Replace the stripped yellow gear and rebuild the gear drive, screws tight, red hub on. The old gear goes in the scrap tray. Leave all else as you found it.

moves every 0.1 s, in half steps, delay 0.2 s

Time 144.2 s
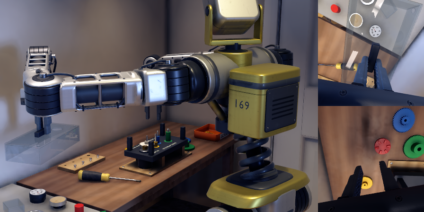C514 R498628708500600500595500470034e565566683 L422605585500600500405500531013e441562516

R493502489500502500500
R482506480500504500500
R467514461500508500500
R452520444500512500500
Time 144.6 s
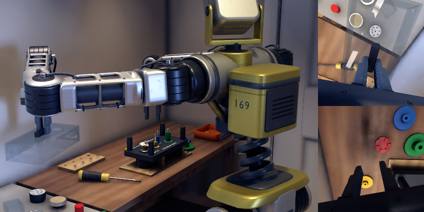C514 R496628705500600500595500468034e564566683 L422605585500600500405500531013e441562516

R442522430500514500500
R439526425500516500500
R445534434501514502500
R458542451501512502500
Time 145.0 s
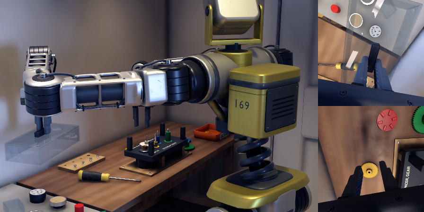C514 R484633691501600500591499458034e554569677 L422605585500600500405500531013e441562516

R476542473
R491532490
R500516500500500500500
R501504502
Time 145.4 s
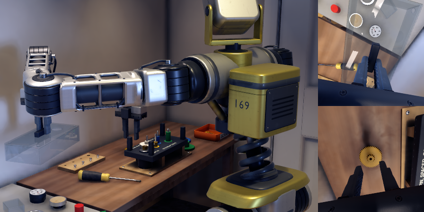C514 R478642684500600500588500453034e548573672 L422605585500600500405500531013e441562516

hold
hold
R503516503
R506532507
R505538505
